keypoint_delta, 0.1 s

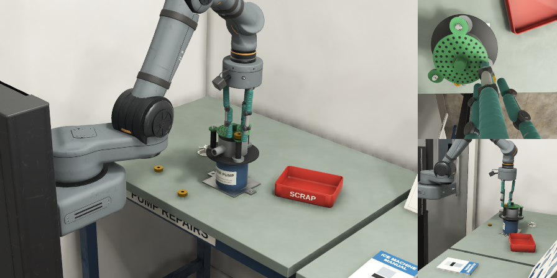R 92 733 1645, -1 100 0, 100 1 1, 34. Base. Camera 912, 1 42 91, 100 -2 0

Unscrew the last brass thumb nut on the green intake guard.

R499500500509500527495500473 B500500500
